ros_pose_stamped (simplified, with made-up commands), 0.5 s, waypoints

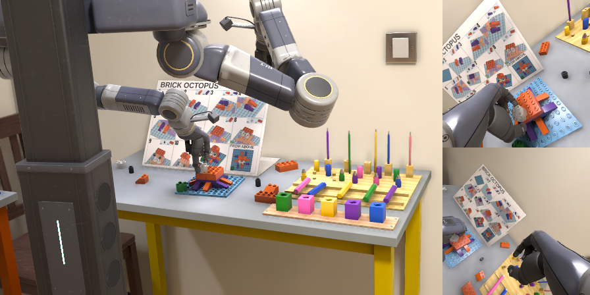R 398 -319 312, 0 0 -100, 99 17 0, 9, tips 15 30 124, 15 64 126, 6 43 74, -10 40 66, -22 40 59. L 414 -114 69, 0 0 -100, -100 8 0, 25, tips 15 -19 124, 15 -73 125, 7 -44 67, -10 -41 59, -22 -41 53. Base. Camera -1179 -675 600, 92 29 -27, 28 -96 -7
right_pose: {position: {x: 0.3977, y: -0.3195, z: 0.3122}, orientation: {x: -0.644, y: -0.765, z: -0.002, w: 0.000}}
right_gripper: {position: 0.0089}
right_thumb: {thumb_x: 0.0149, thumb_y: 0.0297, thumb_z: 0.1245}
right_index: {index_x: 0.0154, index_y: 0.0640, index_z: 0.1256}
right_middle: {middle_x: 0.0061, middle_y: 0.0431, middle_z: 0.0742}
right_ring: {ring_x: -0.0098, ring_y: 0.0402, ring_z: 0.0660}
right_little: {little_x: -0.0216, little_y: 0.0396, little_z: 0.0593}
left_pose: {position: {x: 0.4139, y: -0.1141, z: 0.0688}, orientation: {x: 0.677, y: -0.736, z: 0.001, w: 0.001}}
left_gripper: {position: 0.0246}
left_thumb: {thumb_x: 0.0148, thumb_y: -0.0192, thumb_z: 0.1242}
left_index: {index_x: 0.0151, index_y: -0.0733, index_z: 0.1247}
left_middle: {middle_x: 0.0067, middle_y: -0.0442, middle_z: 0.0671}
left_ring: {ring_x: -0.0098, ring_y: -0.0415, ring_z: 0.0589}
left_little: {little_x: -0.0218, little_y: -0.0407, little_z: 0.0534}
base: {forward: 0.0000, left: 0.0000, turn_left: 0.000}

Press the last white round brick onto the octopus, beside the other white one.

right_pose: {position: {x: 0.3981, y: -0.3194, z: 0.3118}, orientation: {x: -0.644, y: -0.765, z: -0.002, w: 0.000}}
right_gripper: {position: 0.0083}
right_thumb: {thumb_x: 0.0148, thumb_y: 0.0291, thumb_z: 0.1240}
right_index: {index_x: 0.0152, index_y: 0.0634, index_z: 0.1256}
right_middle: {middle_x: 0.0061, middle_y: 0.0432, middle_z: 0.0744}
right_ring: {ring_x: -0.0098, ring_y: 0.0402, ring_z: 0.0661}
right_little: {little_x: -0.0214, little_y: 0.0396, little_z: 0.0594}
left_pose: {position: {x: 0.4141, y: -0.1140, z: 0.0743}, orientation: {x: 0.677, y: -0.736, z: 0.000, w: 0.001}}
left_gripper: {position: 0.0249}
left_thumb: {thumb_x: 0.0148, thumb_y: -0.0188, thumb_z: 0.1242}
left_index: {index_x: 0.0144, index_y: -0.0740, index_z: 0.1256}
left_middle: {middle_x: 0.0057, middle_y: -0.0433, middle_z: 0.0735}
left_ring: {ring_x: -0.0097, ring_y: -0.0404, ring_z: 0.0648}
left_little: {little_x: -0.0216, little_y: -0.0404, little_z: 0.0576}
base: {forward: -0.0001, left: -0.0001, turn_left: 0.000}
